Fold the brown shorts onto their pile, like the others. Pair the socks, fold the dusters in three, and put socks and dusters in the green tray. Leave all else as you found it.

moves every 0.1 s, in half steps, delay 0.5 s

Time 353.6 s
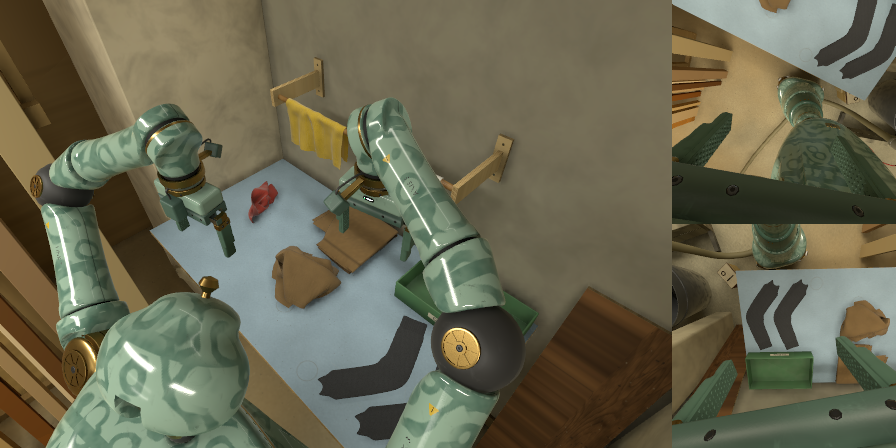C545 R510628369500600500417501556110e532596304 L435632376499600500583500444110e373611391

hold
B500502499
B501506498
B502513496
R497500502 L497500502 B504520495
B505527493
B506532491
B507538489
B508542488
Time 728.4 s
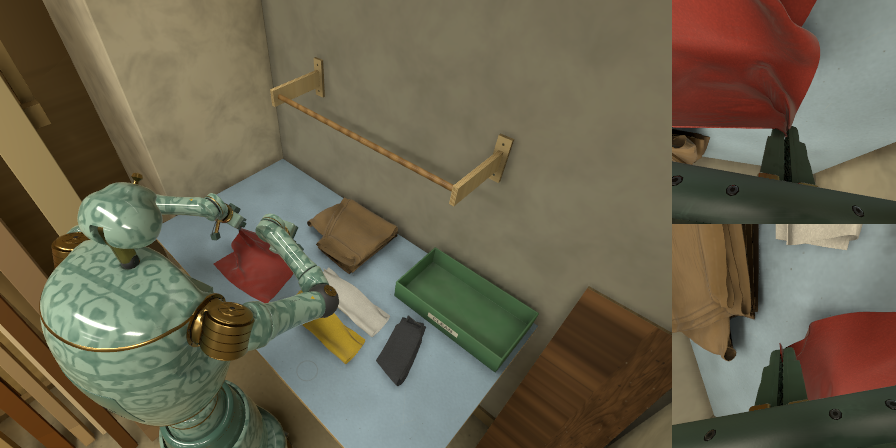C545 R454766494522587544460549423002e483732411 L405766523525584547418493556003e318716495

R502504493 L492506496500498500500
R499512486500502497500 L488514489497494500500
R494518479502502496500 L483520482494492499500
R492522473503500498500 L480524478494492499500
R490526472503500498500 L480526475498492497500
R490526472 L482526474499492496500
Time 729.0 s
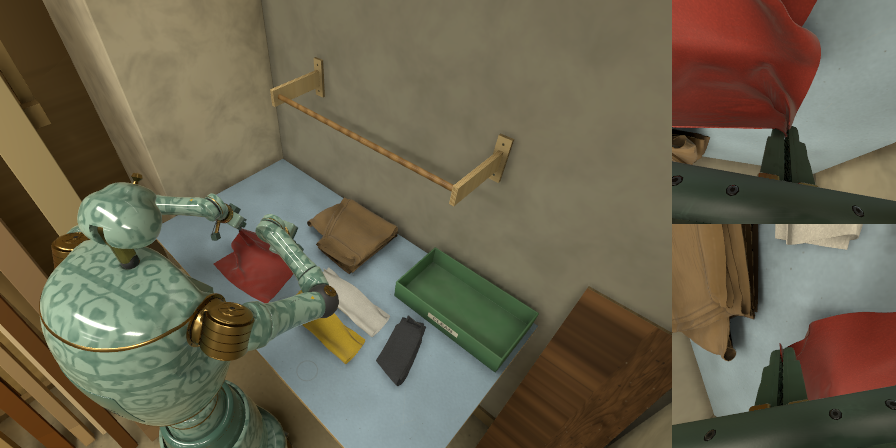C545 R453767494522587544460550423002e483732411 L405766523525584548418493556003e318716495

R489526470 L480528472500492497500
R489526470502500499500 L480526472500492497500
R489528470 L479526471500492497500
R489524470502500499500 L479524471500492497500
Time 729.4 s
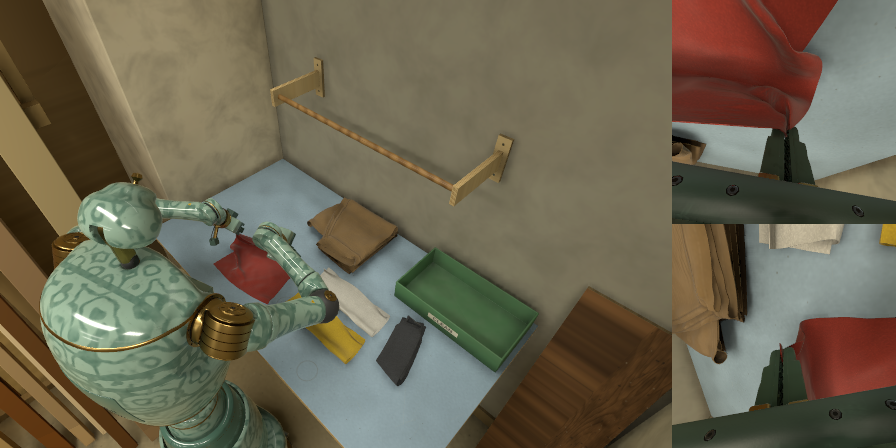C545 R451771490523586546461551424002e483735409 L402770519524586546415496552003e317718494

R489524470 L479524471499492496500
R489524470 L481524469499492496500
R486522470 L481522469498492497500
R486520470 L479522471498492497500
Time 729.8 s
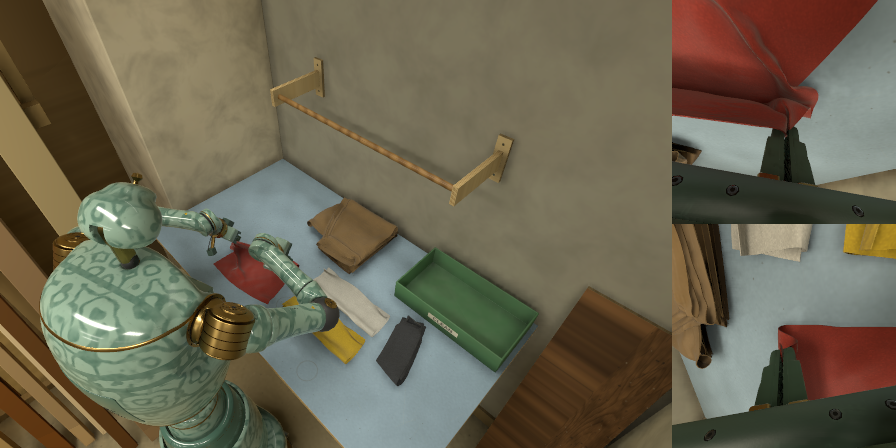C545 R448776484524585546461552424002e483739405 L399776512525585546412499548003e314721492

R490518475 L483518475499494498500
R493512482 L486514483499496498500
R498508488 L493506491
L495504497500498500500
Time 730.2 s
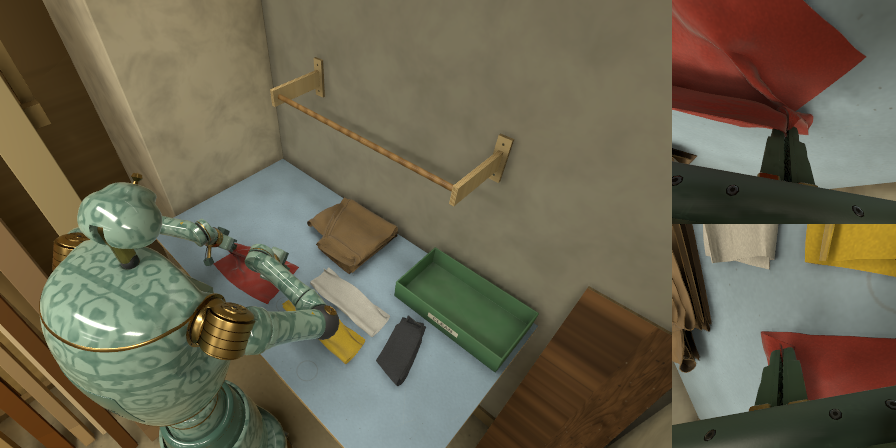C545 R445781478524585547461552424002e483742400 L396780506525585547410503543003e311725490

L497502500
hold
R502498499502500499519 L496500501500498500520
R498490491 L493494498
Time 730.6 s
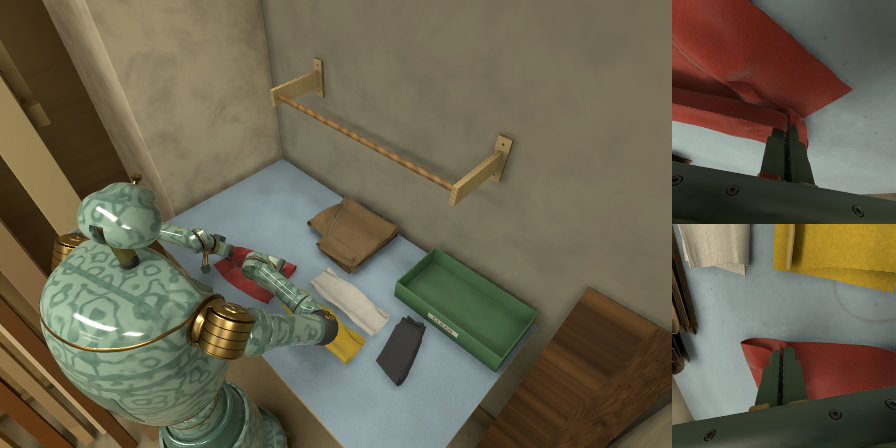C545 R443784473524585547461552424002e482744397 L393783501525585546408505540003e308727488

R491484482500500500506 L492486493498498501524
R487482474496500501500 L488476489497498500500
R486484473494500502500 L486472486494494499503
R484486474492500503500 L483472485490488497500
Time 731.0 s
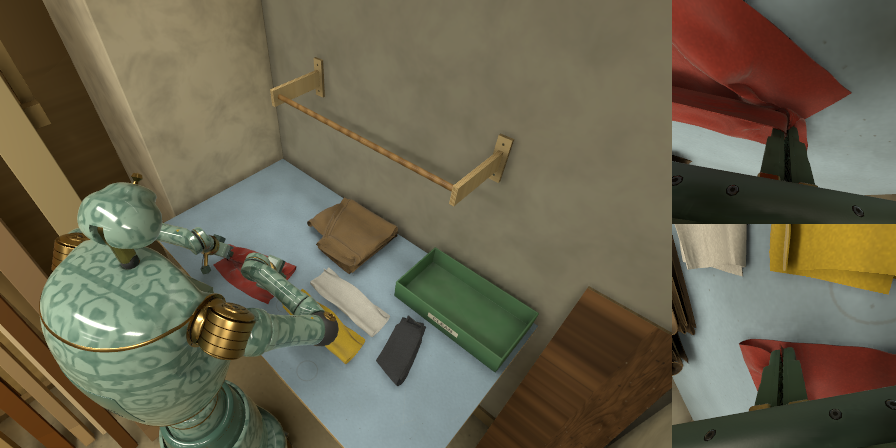C545 R443785473524585547461552424004e482745397 L393783501525585547408505540003e308727488

R484488477491500505505 L485476484486482496500
R484488480489502506500 L488478484483476495500
R486488483488502507500 L488482484482472497504
R488486484488500507500 L489484483481472495500
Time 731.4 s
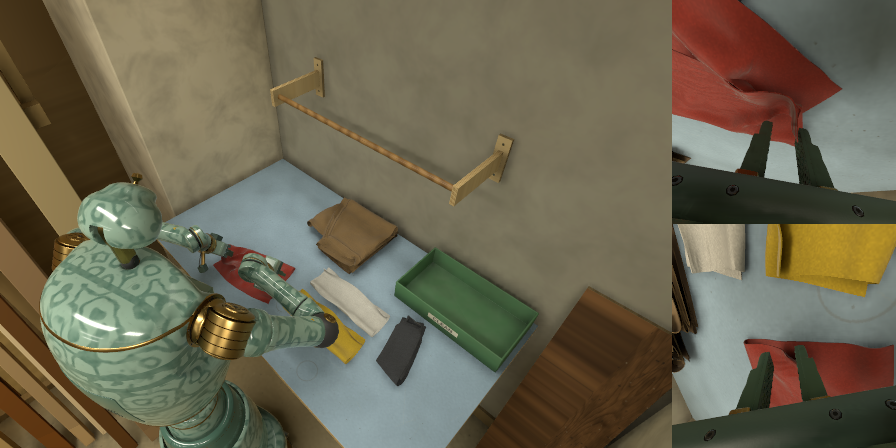C545 R441782469523586546461551424025e482745396 L390780499524586546408506538030e307726488

R489486486489500506500 L490486485483474495500
R493490491492500503500 L493492491490484497500
R499496496496500501503 L498496497496494498500
R502500499
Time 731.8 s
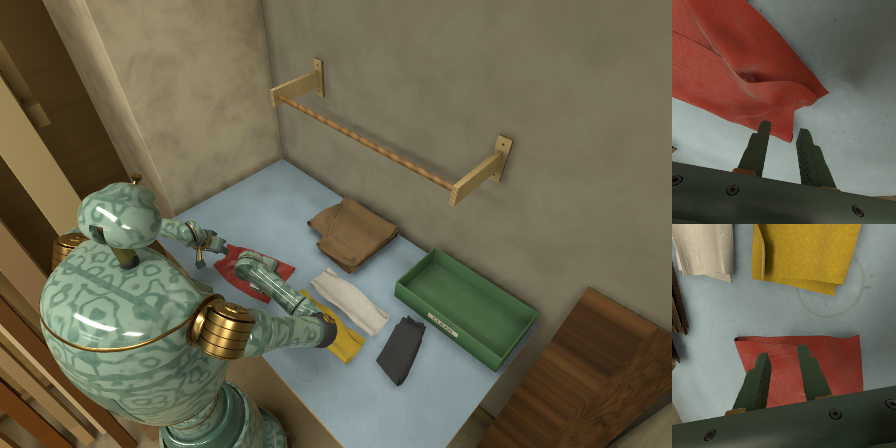C545 R438779464520590539459544421030e482746396 L387775496520590540403511523034e305724489

hold
hold
hold
R498500497498500501500 L499500498497492500500
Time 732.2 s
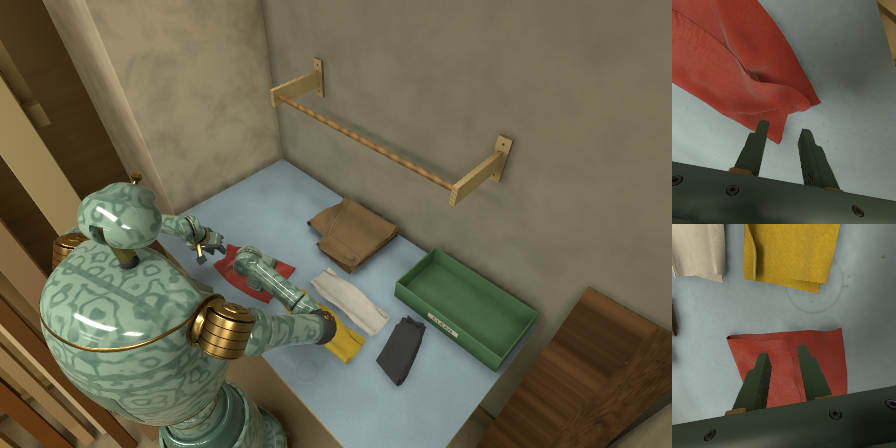C545 R436777462517593534457538418030e481745398 L386773494517593533402516507034e305722490

R495500494497500502500 L498500497494484499503
R492500493494500502500 L496500495493474498500
R491500492491500505503 L495500494490468497500
R491500489491500505500 L495502494488466497500
R491500489491500505500 L495500494489466496500
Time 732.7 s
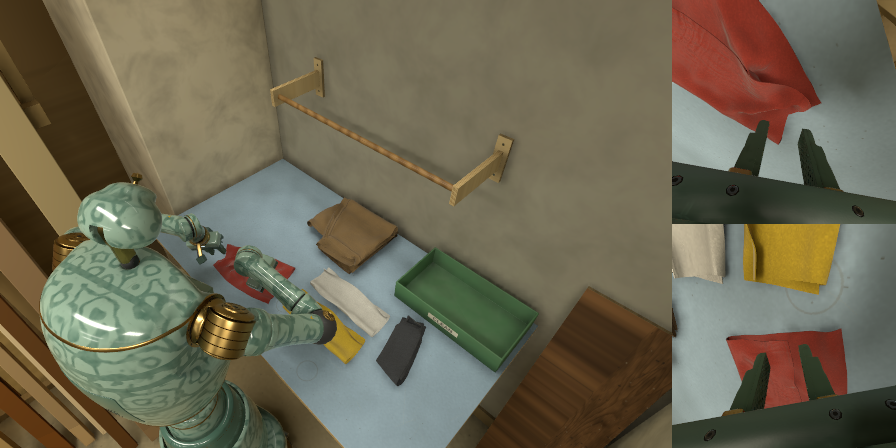C545 R437777462517593533457537418033e481745398 L386773494517593533402516506034e305722490

R490500490491500505500 L497500492489466496500
R490500490491500505500 L495502494488466497503
R490500490491500505500 L496502495488466497500
R491500492491500505503 L496502495489466496500
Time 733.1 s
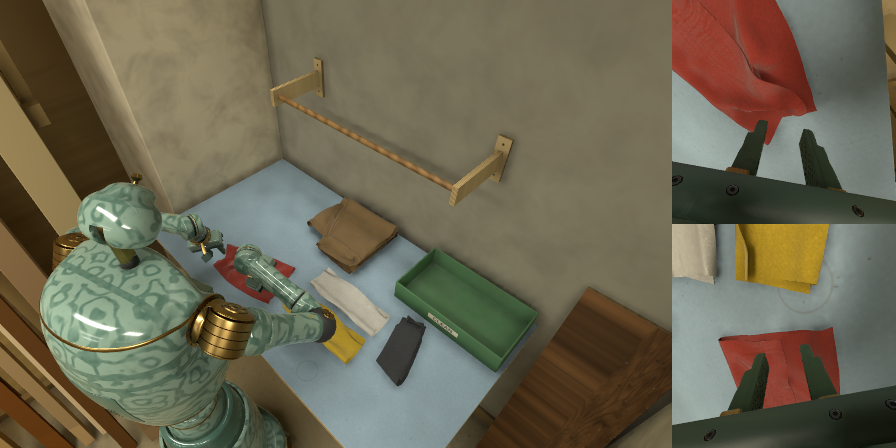C545 R435777460515595528456532416036e481744399 L385773493512595530403517485037e306722490

R493500491492500506500e498502504 L496502495489466496500
R493500491492500506500e497502502 L496502495488466497500
R491500492491500505500 L496502495489466499500
R491498492491500505500 L498502494490466497503
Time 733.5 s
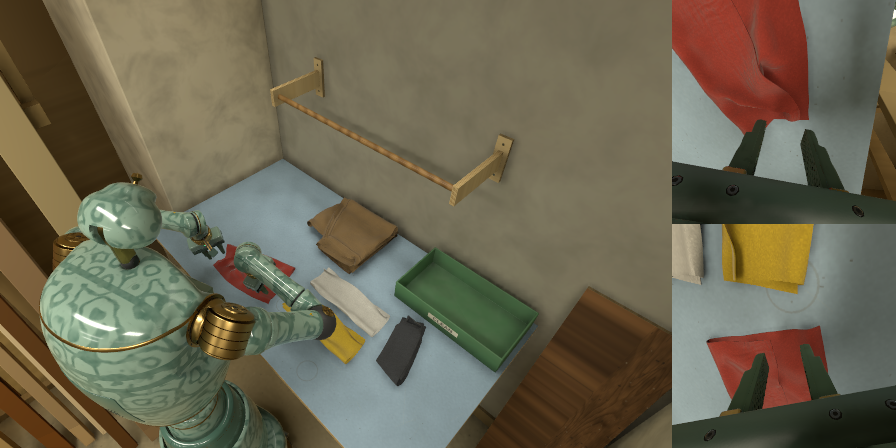C545 R433777458512597522456525414036e481743401 L384773492508597524410517460040e308721491

R491500492491500505500 L496506495489466496500
R493500491491500505503 L496504495488466497500
R491502492491500505500 L498504494489466499500
R492502493492500503500 L499506496492466499500
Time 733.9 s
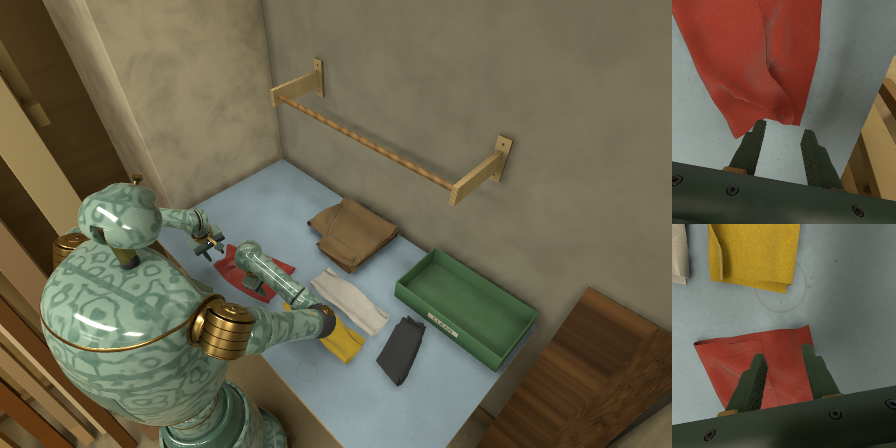C545 R431777456508599515455517412039e481743403 L383774491505599516426514435040e309720492

R492506493492500503500 L498512497492466499500
R492510493494498505500 L496516498493466501500
R492514493494498505500 L496522498492464503500
R492514493494498502500 L498524497494466502500
